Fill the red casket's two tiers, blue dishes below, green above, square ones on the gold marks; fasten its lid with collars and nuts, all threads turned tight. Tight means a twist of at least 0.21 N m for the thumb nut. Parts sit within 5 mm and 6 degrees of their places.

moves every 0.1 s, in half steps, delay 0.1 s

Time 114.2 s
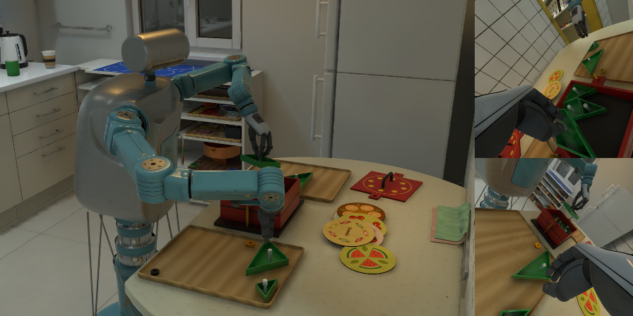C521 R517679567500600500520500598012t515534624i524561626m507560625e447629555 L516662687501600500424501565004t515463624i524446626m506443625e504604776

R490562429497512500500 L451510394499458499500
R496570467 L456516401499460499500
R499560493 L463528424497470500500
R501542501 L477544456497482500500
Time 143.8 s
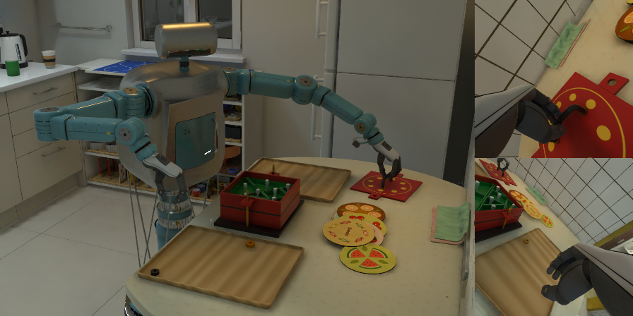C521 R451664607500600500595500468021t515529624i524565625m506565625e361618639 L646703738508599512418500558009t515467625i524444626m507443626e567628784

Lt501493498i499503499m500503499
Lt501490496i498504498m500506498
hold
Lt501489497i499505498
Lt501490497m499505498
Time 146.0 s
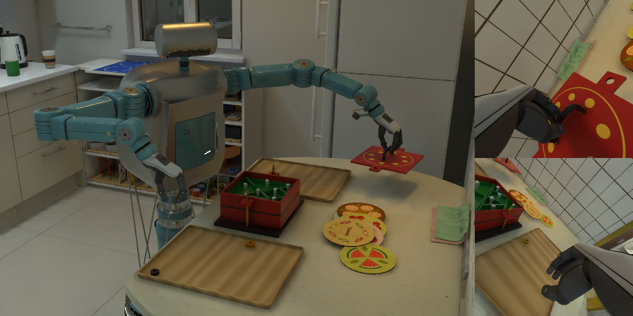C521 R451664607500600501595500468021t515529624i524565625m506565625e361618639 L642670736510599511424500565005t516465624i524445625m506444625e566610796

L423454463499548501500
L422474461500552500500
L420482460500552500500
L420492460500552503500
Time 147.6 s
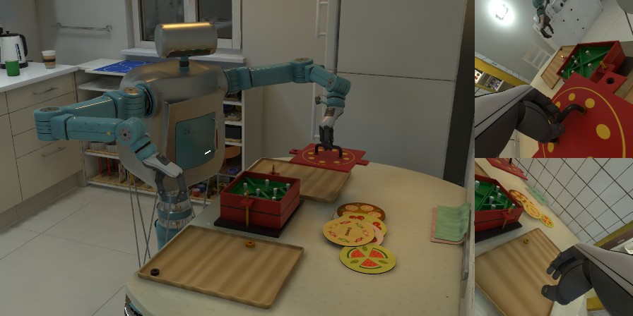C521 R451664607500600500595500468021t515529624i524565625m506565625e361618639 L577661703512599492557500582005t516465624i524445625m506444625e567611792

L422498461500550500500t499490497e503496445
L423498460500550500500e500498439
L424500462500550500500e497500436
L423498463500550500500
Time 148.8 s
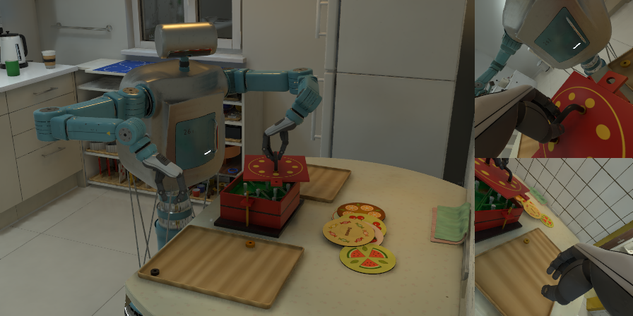C521 R451664607500600500595501468021t515529624i524565625m506565625e361618639 L527661678498599486599500485005t515465624i524445625m506444625e556613745

L427498462500546500500
L438498468500540500500
L452498476499532499500
L466498485499520499500t501490497
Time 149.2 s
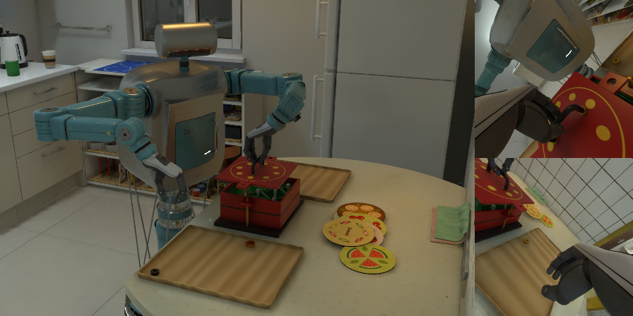C521 R451664607500600500595501468021t515529624i524565625m506565625e361618639 L513661671493599488589500455005t515465624i524445625m506444625e544613731

L480500491500512500500
L490500496500506500500
hold
hold
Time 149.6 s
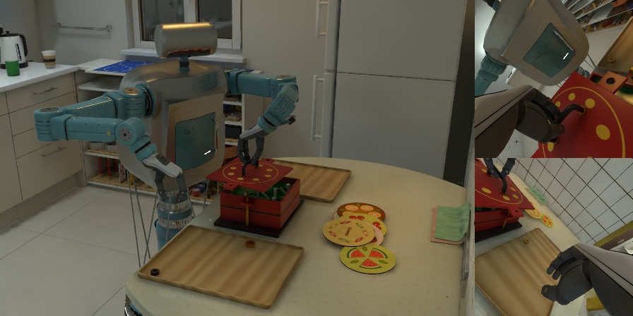C521 R451664607500600501595500468021t515529624i524565625m506565625e361618639 L509661669493599488585500447005t515465624i524445625m506444625e542614728

hold
hold
hold
hold
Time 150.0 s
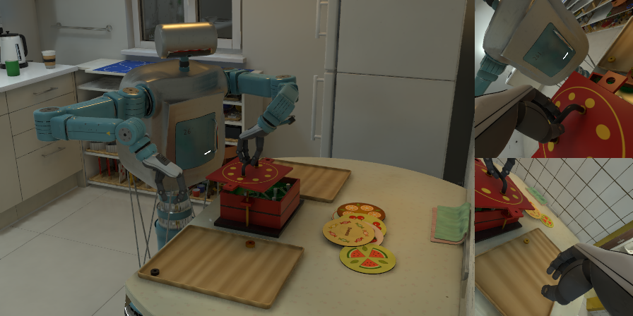C521 R451664607500600501595500468021t515529624i524565625m506565625e361618639 L509661669493599488585500448005t515465624i524445625m506444625e542614728

L500500500
hold
hold
L500498500
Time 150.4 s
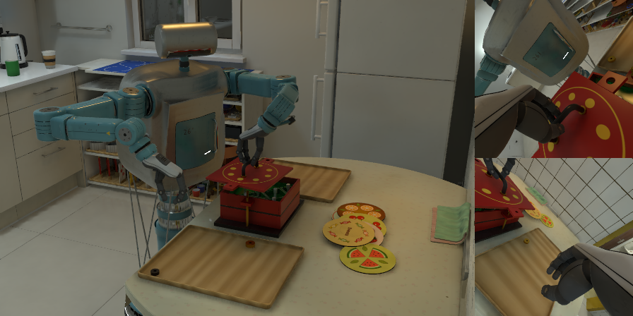C521 R451664607500600501595500468021t515529624i524565625m506565625e361618639 L509661669493599488585500448005t515465624i524445625m506444625e542614728

hold
hold
B500499505
B499499519
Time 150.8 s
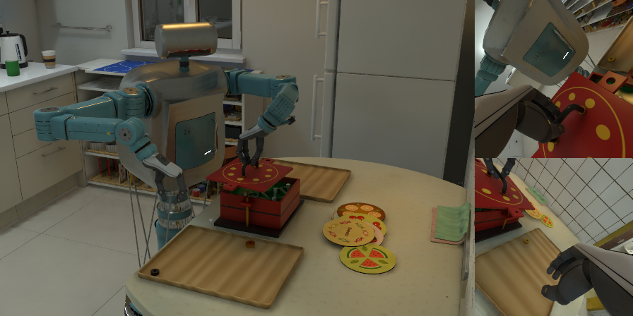C521 R451664607500600500595500468021t515529624i524565625m506565625e361618639 L509661669493599488585500448005t515465624i524445625m506444625e542614728

B498499536
B498499545
B499499542
B499499528
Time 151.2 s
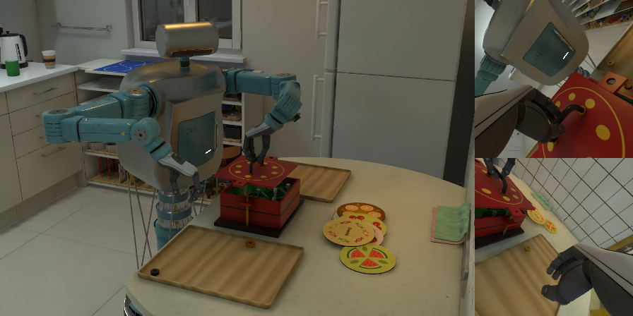C521 R466664610500600500598501479021t515529624i524565625m506565625e375618631 L518661678494599487590500457005t515465624i524445625m506444625e543614741

hold
hold
hold
hold
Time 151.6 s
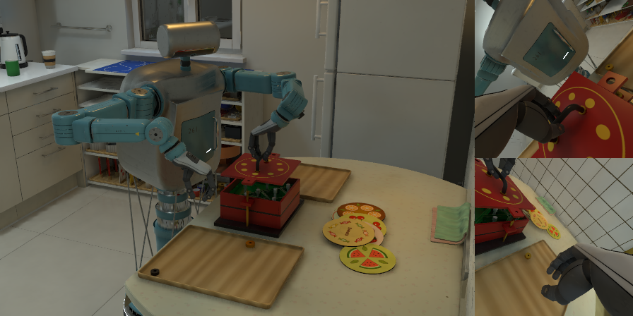C521 R470664611500600500598500482021t515529624i524565625m506565625e377618630 L519661681495599487592500460005t515465624i524445625m506444625e543614743

hold
hold
L499506499
L497514497499500499500
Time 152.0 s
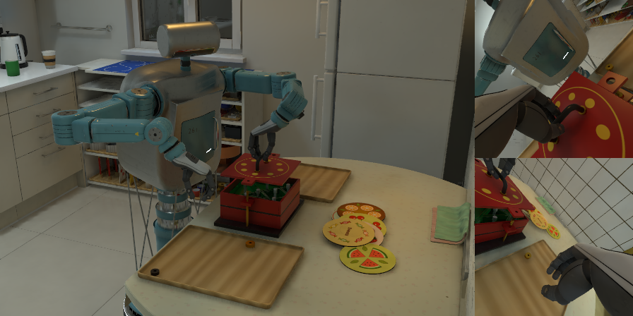C521 R470664611500600500598500482021t515529624i524565625m506565625e377618630 L520661681495599487592500460005t515465624i524445625m506444625e543614743

L499518499
L500516500499502499500
L500514500
L497512500
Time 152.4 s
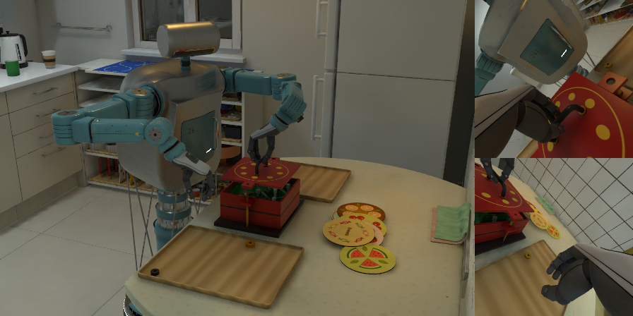C521 R470664611500600500598500482021t515529624i524565625m506565625e377618630 L519665680495599486591499460005t515465624i524445625m506444625e543616743

hold
L500502500
hold
hold
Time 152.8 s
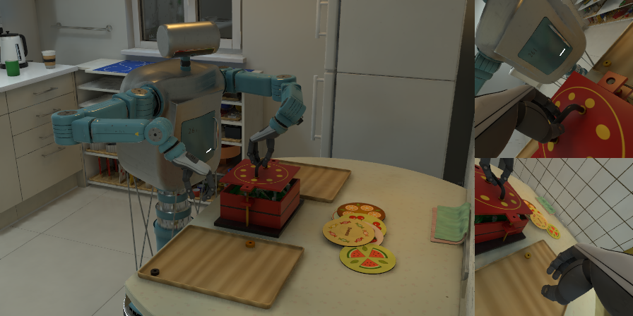C521 R470664611500600500598500482021t515529624i524565625m506565625e377618630 L519667680495599486591499459005t515465624i524445625m506444625e543617743

Lt502490497m500506497
hold
hold
hold
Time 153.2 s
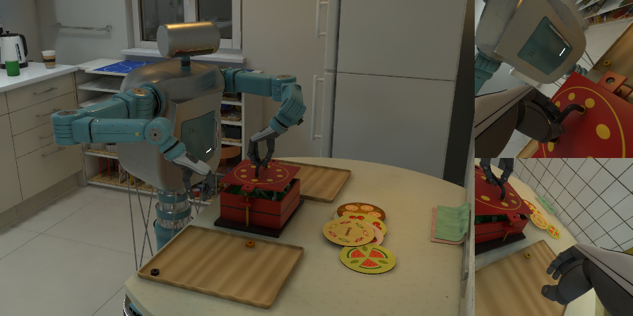C521 R470664611500600500598500482021t515529624i524565625m506565625e377618630 L519667680495599486591499459005t516465624i524445625m507444625e543617743

L500502500
L499506501
L499508501
L500508500
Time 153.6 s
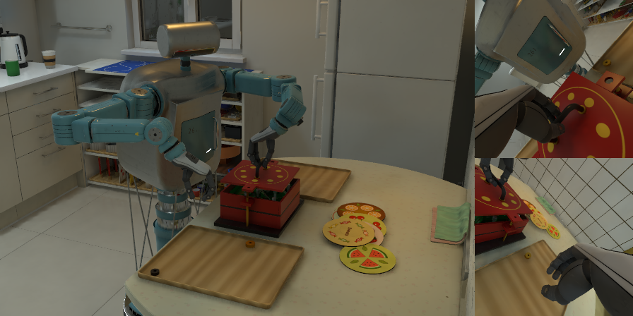C521 R470664611500600500598500482021t515529624i524565625m506565625e377618630 L519668680495599486591499459005t516465624i524445625m507444625e543617743

L500508500
L500510500
L501510501
L501510501t500494498
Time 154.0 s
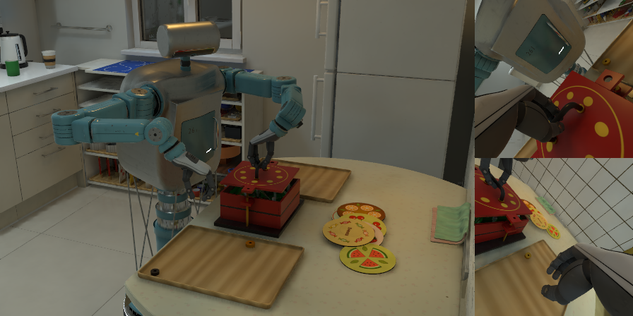C521 R470664611500600500598500482021t515529624i524565625m506565625e377618630 L519669680495599486591499459000t517461623i524447625m507446624e543618743

L500510500i499503499m499502499
L500510500t499497499i499504499
L500510500i499503499
L500512500t500497499m500501500
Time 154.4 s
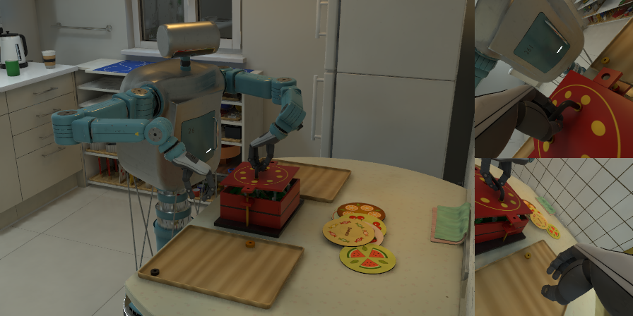C521 R470664611500600500598500482021t515529624i524565625m506565625e377618630 L519672680495599486591499459000t516458622i523448624m506449623e543620743

L500514500t499505502i501499501m501498502
L500510500t499502502i501501501m501501502
hold
L500502500t500499501i500498500
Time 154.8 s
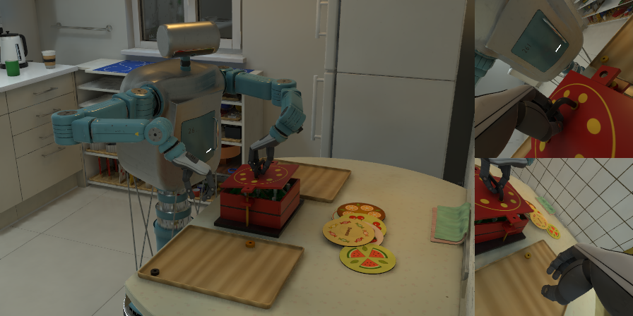C521 R470664611500600500598500482021t515529624i524565625m506565625e377618630 L519674680495599486591499459000t515461623i524449625m506448625e543621743

L500500500t500497500i500497500
Lt500497500i500499500
Lt501497499i500502500m499502499
Lt501494497i499505499m499504498
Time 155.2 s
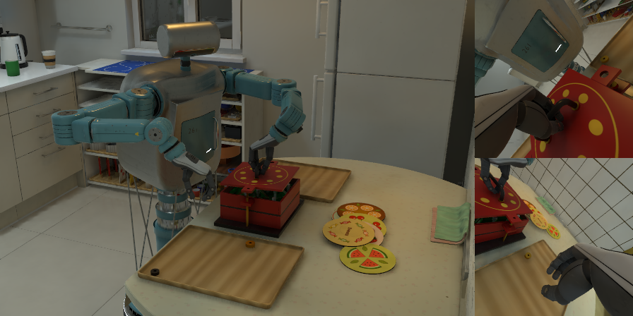C521 R470664611500600500598500482021t515529624i524565625m506565625e377618630 L519674680495599486591499459000t515460624i524448625m507449625e543621743

Lt501491496i499506498m499505497
L500498500t501492497m500504498
L501490501500498500500t500497499i500499500m500499499
L501482501501496501500t500505501i500493501m500492501
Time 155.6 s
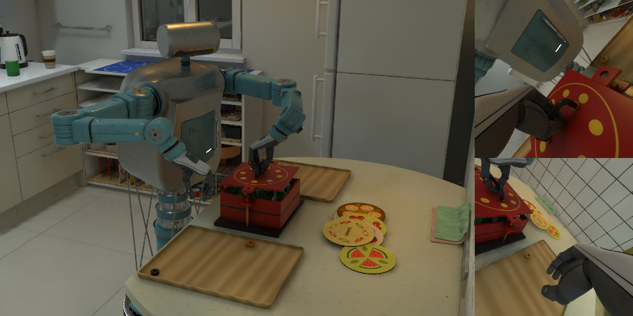C521 R470664611500600500598500482021t515529624i524565625m506565625e377618630 L519673680495599486591499460000t515458623i524450625m506451624e544621743

L501478501t500509501i501489501m500489501
L501478501501496501500
L501478501i500494500
L501482501m500498500
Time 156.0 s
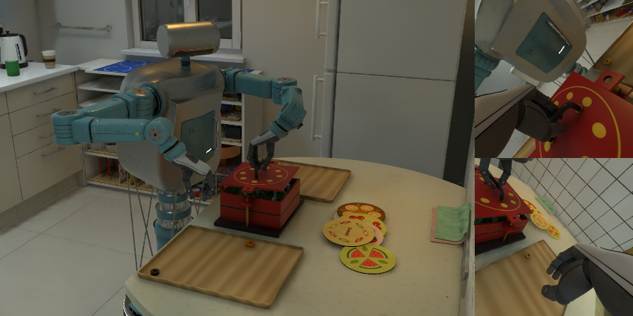C521 R470664611500600500598500482021t515529624i524565625m506565625e377618630 L519669681495599487592500462009t515465624i524441626m506441625e544619744

L500490500500498500500
hold
hold
hold
